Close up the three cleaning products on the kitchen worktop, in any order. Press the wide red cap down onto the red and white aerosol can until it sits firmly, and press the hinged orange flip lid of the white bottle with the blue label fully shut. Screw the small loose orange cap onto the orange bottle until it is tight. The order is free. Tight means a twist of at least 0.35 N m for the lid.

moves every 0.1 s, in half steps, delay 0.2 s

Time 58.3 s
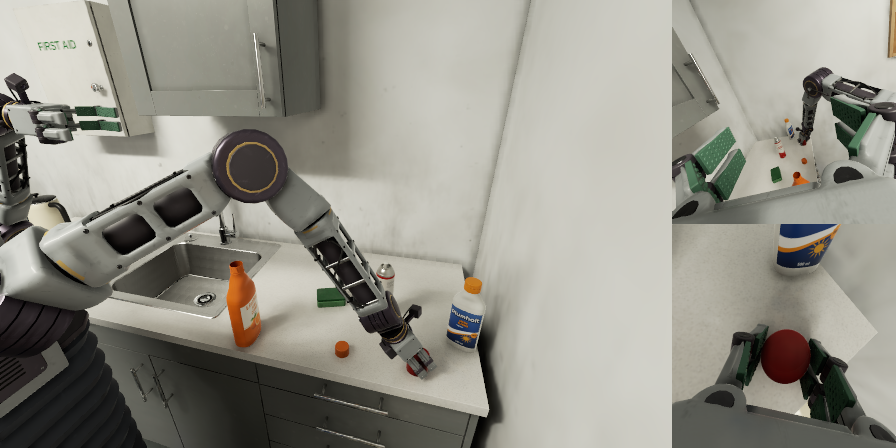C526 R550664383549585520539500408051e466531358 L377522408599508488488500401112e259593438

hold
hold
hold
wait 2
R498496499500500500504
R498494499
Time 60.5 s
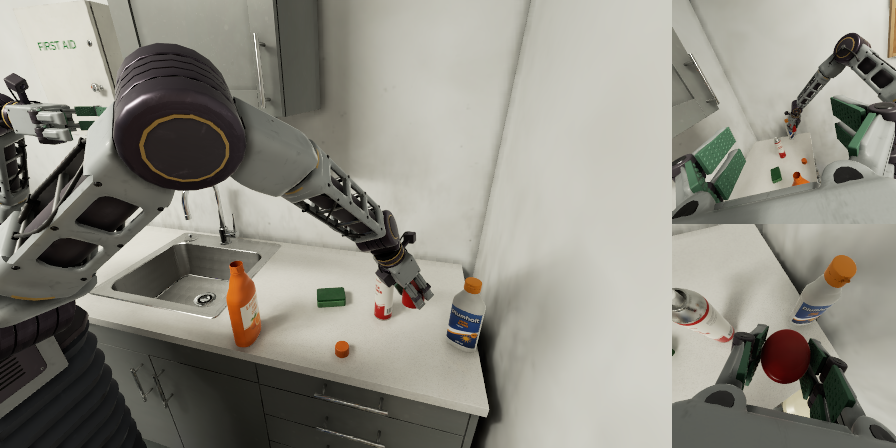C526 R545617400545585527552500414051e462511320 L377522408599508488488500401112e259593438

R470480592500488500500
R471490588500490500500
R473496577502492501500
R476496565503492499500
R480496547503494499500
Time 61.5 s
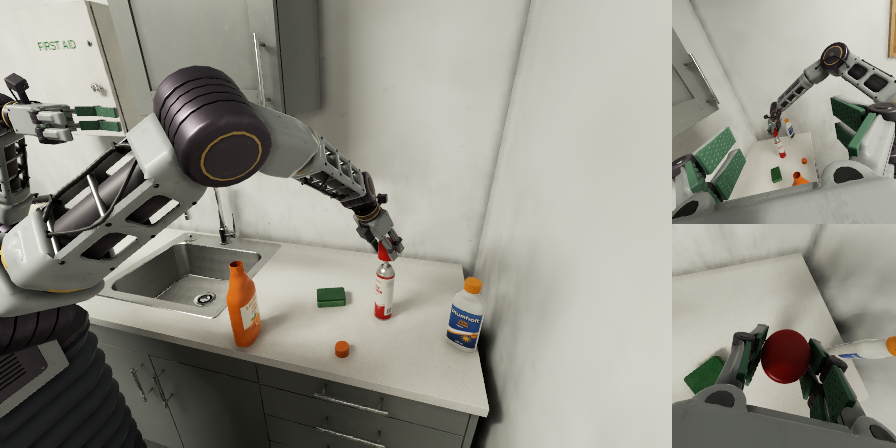C526 R535610434541585533563500422051e464516336 L377522408599508488488500401112e259593438

hold
hold
hold
R498494496
hold
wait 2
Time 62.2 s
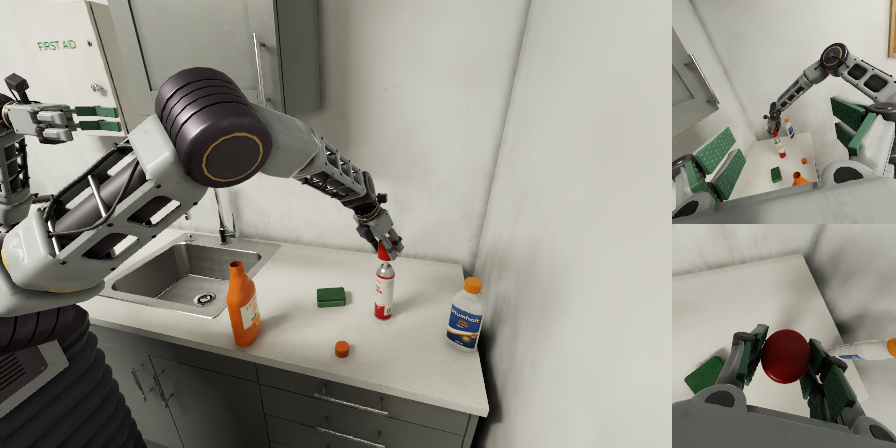C526 R535610434541585533563500422051e464516336 L377522408599508488488500401112e259593438

R497504498
R497514498e512516503
R497524498e517524499
R495530497e513522506
R496532495
R497528498
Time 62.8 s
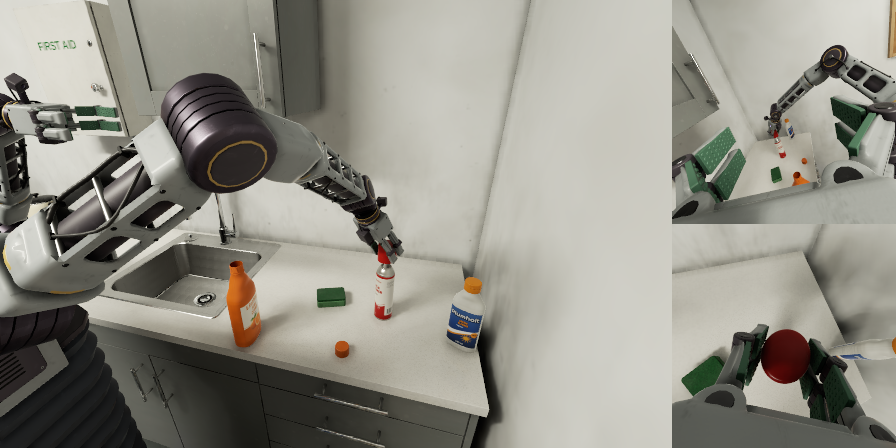C526 R535614434541585533563500422051e467519336 L377522408599508488488500401112e259593438

R497520498501498498490
R497516498
R497512498
R497510498
R497510498
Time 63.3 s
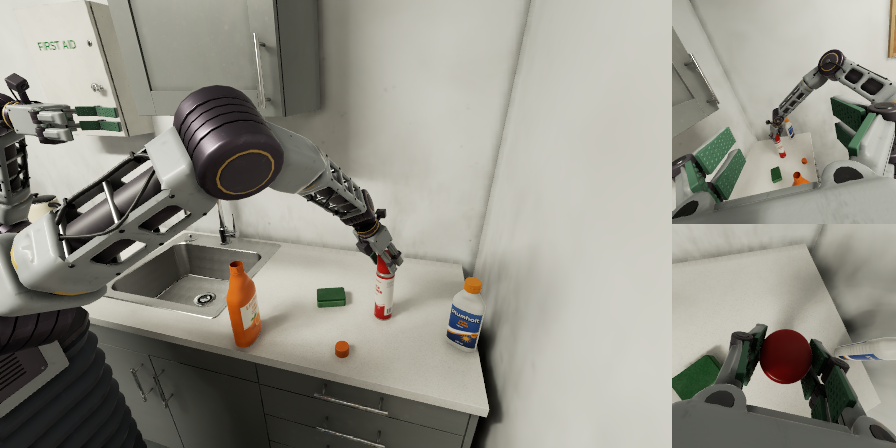C526 R535622434541585533564500423054e467521339 L377522408599508488488500401112e259593438

R497510498
R497514498
R498520496
R498522496
R498524496
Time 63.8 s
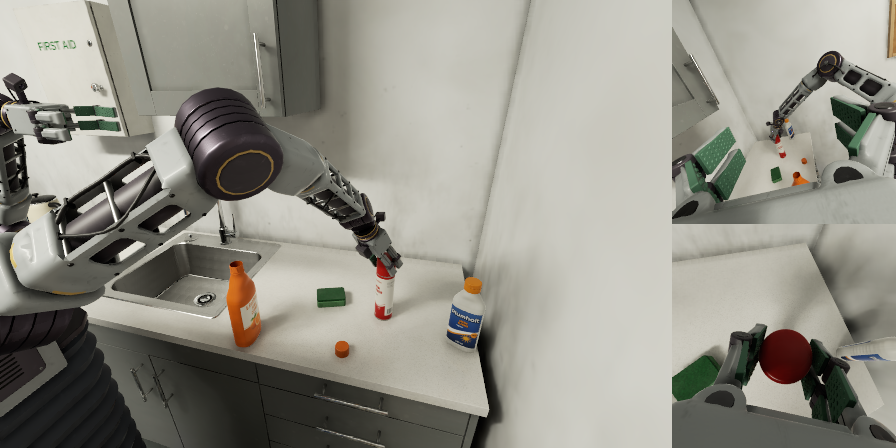C526 R535623434542584534564500423055e467521340 L376522407599508488488500401112e259593438

hold
hold
R499512494
R499500494
R499494494
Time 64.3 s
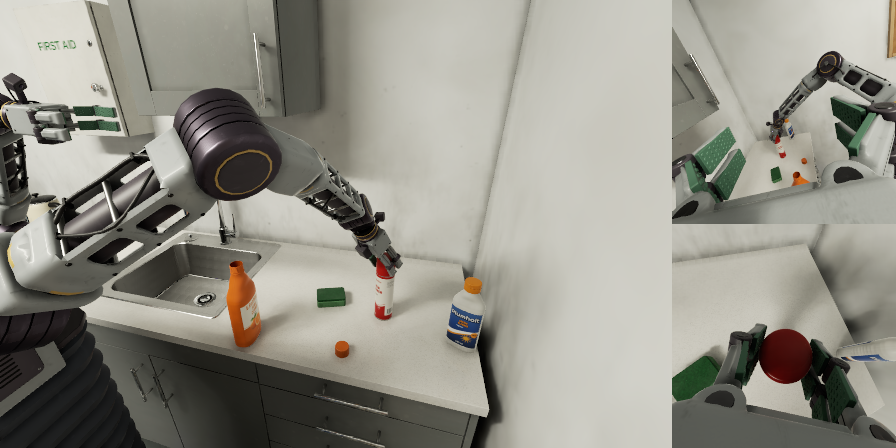C526 R535623434542584534564500423055e467521340 L376522407599508488488500401112e260593438

R496488495
hold
R495488497
hold
hold
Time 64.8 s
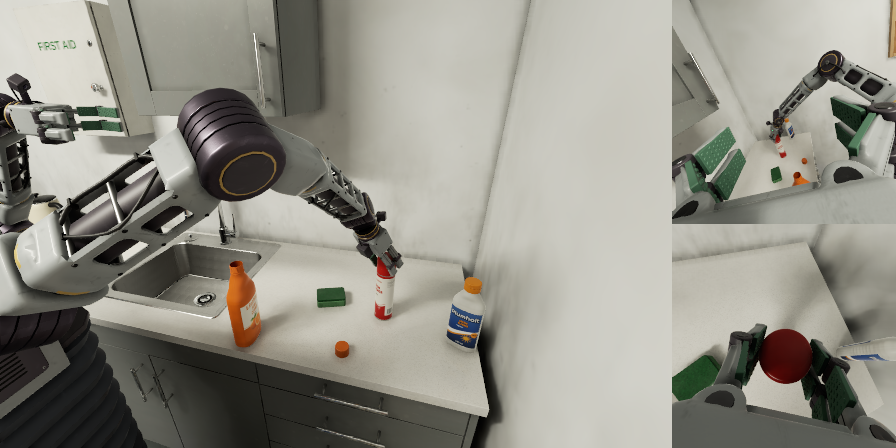C526 R535623433541585533564500423055e467521339 L377522408599508488488500401112e259593438

hold
hold
hold
hold
hold
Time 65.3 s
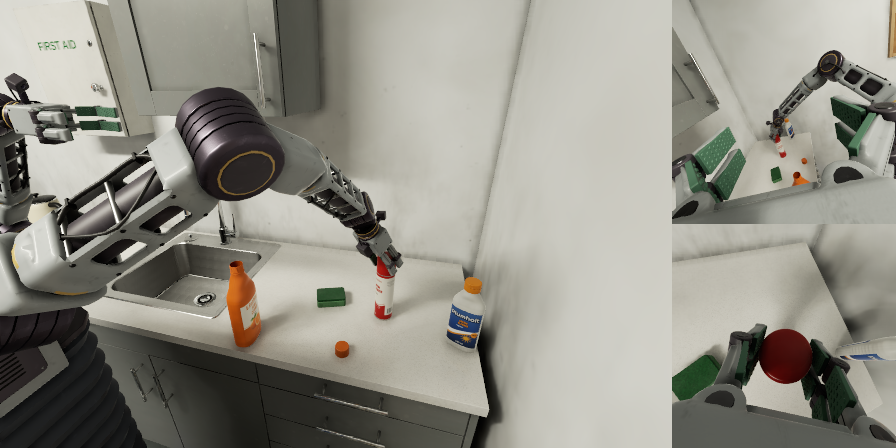C526 R535622433541585533563500423055e467521339 L377522408599508488488500401112e259593438

R497498498
R497502498500500500523
R497502498
hold
hold
R495492497 L497500498
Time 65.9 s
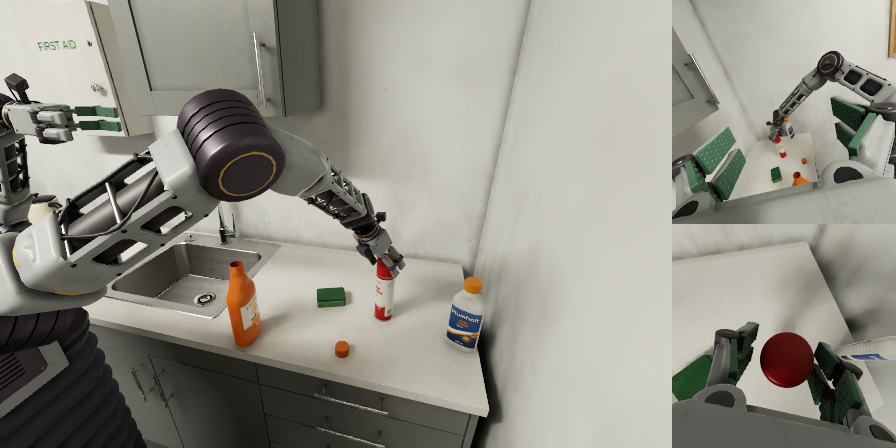C526 R535623433541585533563500423078e467521339 L377522408599508488488500401112e259593438

R493476496500498500500 L501516498
R491458492497496501500 L506536502501500503500
R484444485494488501500 L512560503
R476438478493478500497 L517578506500500504500
R465462461486462500500 L520590506501500506500
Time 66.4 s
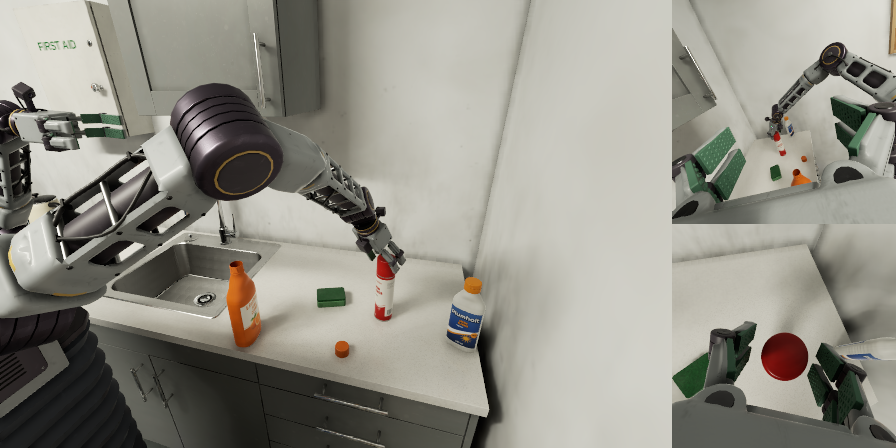C526 R534616432539586534567499426078e467519334 L379530409599509488488500401112e258598436

R454494450477448502500 L522596507501500506500
R447522438475444503500 L525598506501500506500
R441538432477444502500 L525600509501500506500
R439550431476442501500 L524600510500500507500
R440556434475440503496 L522598509500500507500
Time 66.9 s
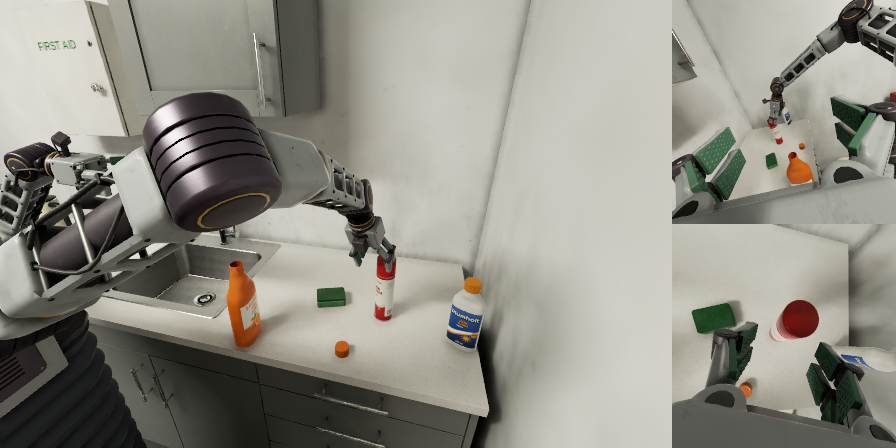C526 R522616419523592532592490463075e471524314 L386556411598514488488501401112e252611428

R444560439475440503500 L521598508501500506500
R450562445475440503500 L523600508501500506500
R457566452473442502500 L523598508501500506500
R464570456476444501500 L522598509500500507500
R465574461477448502500e518538516 L521600508
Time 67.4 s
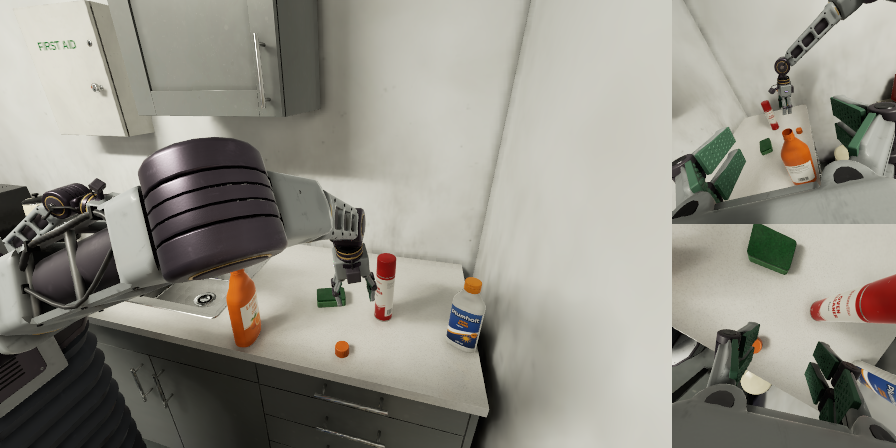C526 R508633404507598519597489520071e474531307 L393584413597519487487501401112e249621421

R469568466480454502500e518538521 L522598507501500506500
R480550476483460501500e517538518 L522598507500500507500
R488532485487466501500 L522598507500500507500
R493524493490474501500 L519598507
R495520497493484500500 L520598506500500504500
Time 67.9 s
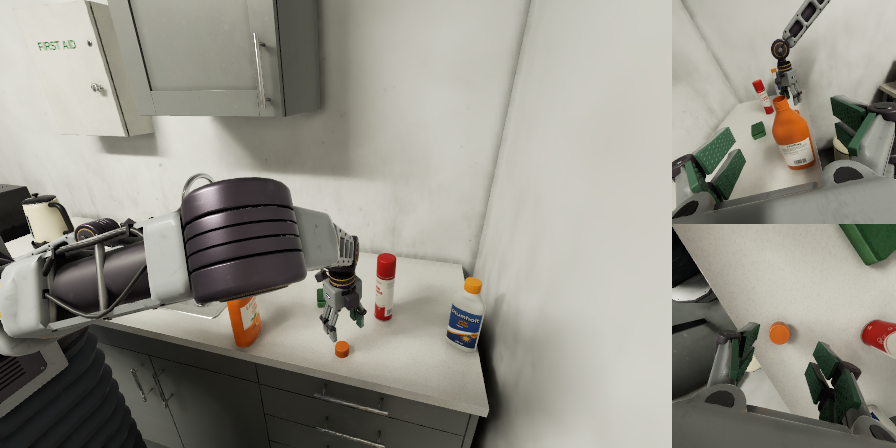C526 R502649397501600504581497559071e478540310 L400611415596525487487500401112e249628415

R497508498496492500500 L523590505501500506500
L526582504501500506500
L528562501501498506500
L530544498
L528524497501500503500
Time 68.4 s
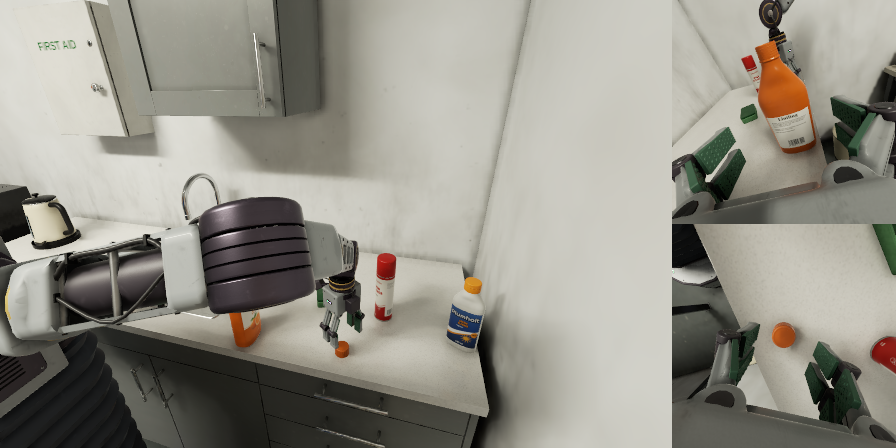C526 R502652397500600500576500565071e479543312 L407635417595529487486500401112e254633411

L522510495501500503500
L511500498
hold
hold
hold
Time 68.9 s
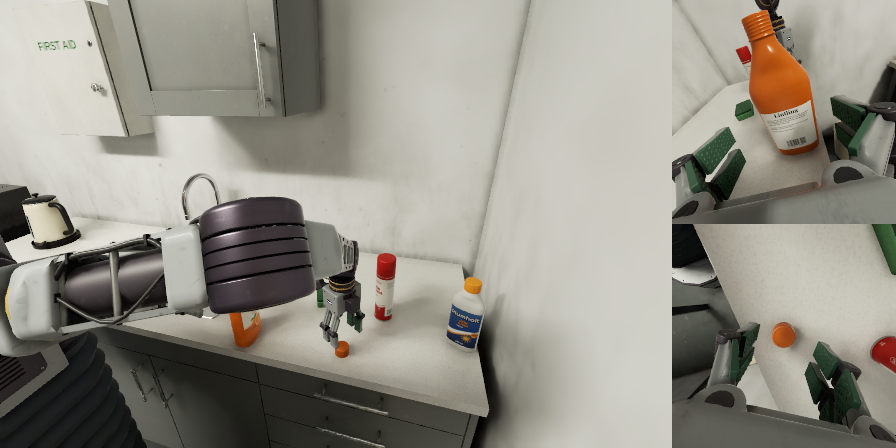C526 R502652397500600500576500565071e479543312 L412639416594530487487500401112e259634410

hold
hold
L497494498
L495494497
hold
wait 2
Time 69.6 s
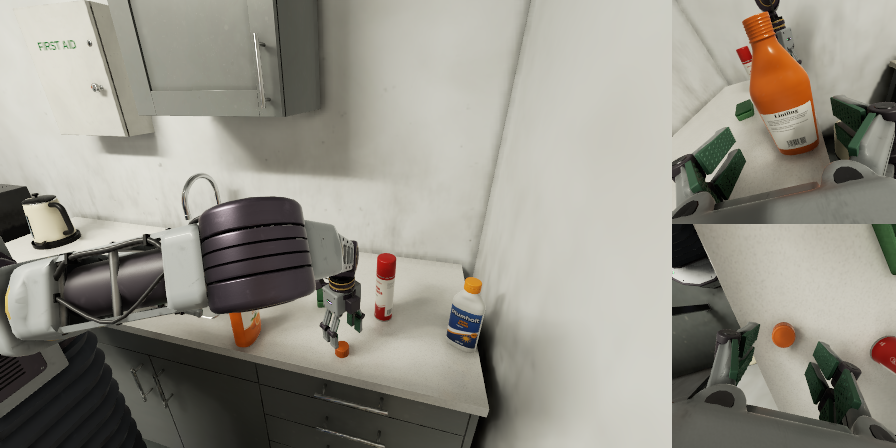C526 R502652397500600500576500565071e479543312 L412638416594531487487500401112e259634410

R497508498500500500496
R497522498500500500491
R497538498
R497546498 L498496499
R495542497502500501497
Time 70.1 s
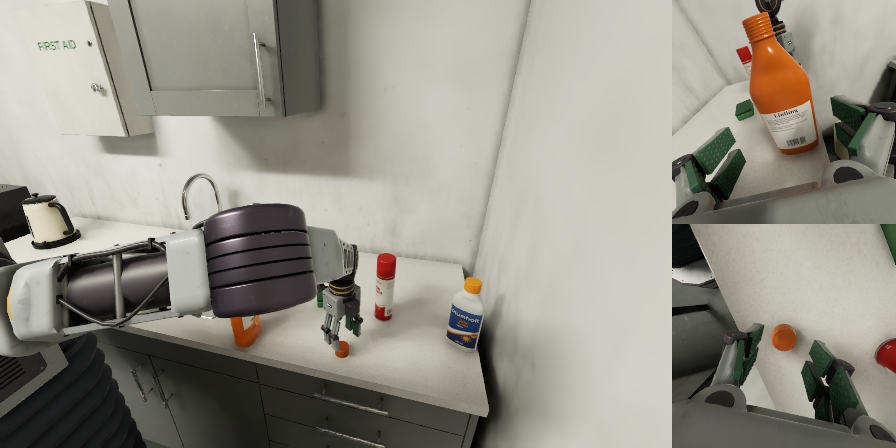C526 R502657397500600500576500565062e480547313 L412638416594531488487500401112e259634410

R495532497502500501496
R497522498
R497514498501498498500
R497504498
hold
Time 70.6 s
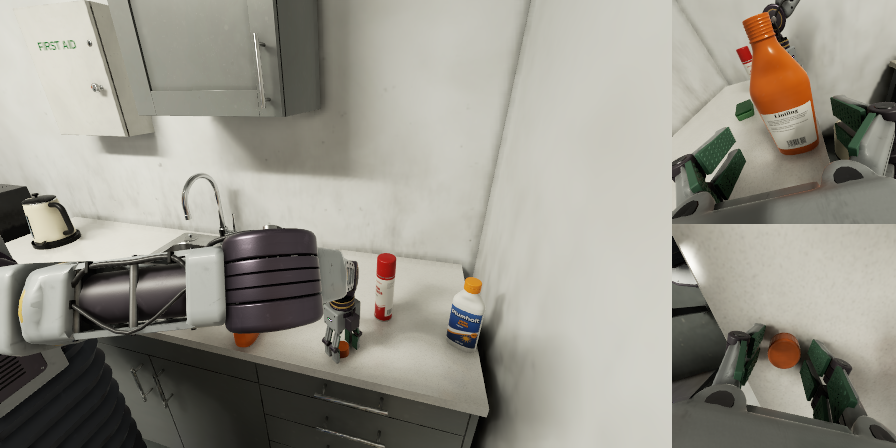C526 R502667397500600500576500565058e482553315 L412638416594531487487500401112e259634410

hold
R497496498500500500468
hold
hold
hold
hold
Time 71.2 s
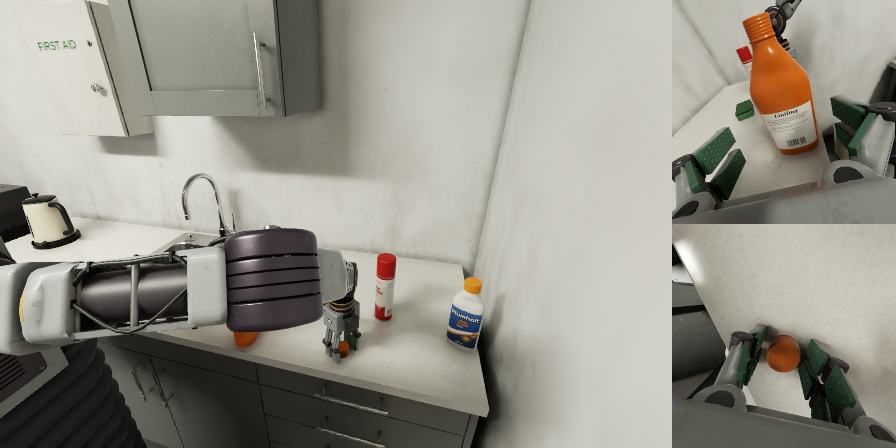C526 R502667397500600500575500566038e482553315 L412638416594531487487500401112e259634410

hold
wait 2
R498474496
R496450495500494500500e496482488
R489426498500480500500e490456494
R483414501498466499500e488448497
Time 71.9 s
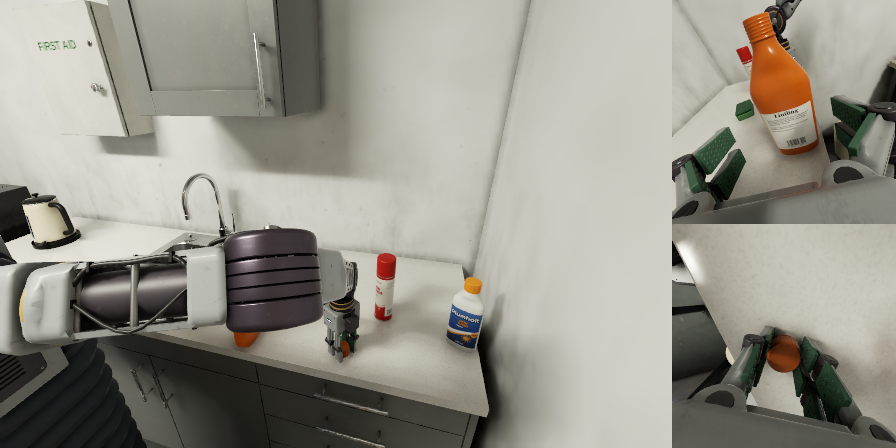C526 R502664397500600500575500566036e481551313 L412638416594531487487500401112e259634410

R476402508498460499500e486452491 L505500496
R469394511497460501500e486456489 L518504495
R466394512499460502500e485460490 L531508491
R465394514499458502500e486466489 L540510490
R464392513497454501500 L547514489
